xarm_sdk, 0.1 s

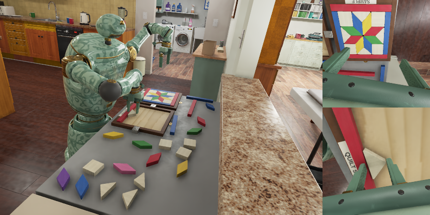R 377 -49 38, -1 0 -100, 98 19 -1, 44. L 382 341 246, 0 0 -100, 0 100 0, 110. Base. Camera 962 -982 592, -36 83 -43, 90 43 8
right.set_servo_cartesian([376.6, -48.9, 37.7, -179.5, -0.1, 100.7])
right.set_gripper_position(342)
left.set_servo_cartesian([382.3, 340.8, 246.0, -180.0, 0.0, -179.9])
left.set_gripper_position(850)
base.move(0.0, 0.0, 0.0)

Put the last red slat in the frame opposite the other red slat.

right.set_servo_cartesian([376.6, -49.3, 39.0, -179.5, -0.1, 100.7])
right.set_gripper_position(411)
left.set_servo_cartesian([382.4, 340.7, 246.0, -180.0, 0.0, -179.9])
base.move(0.1, 0.1, 0.0)
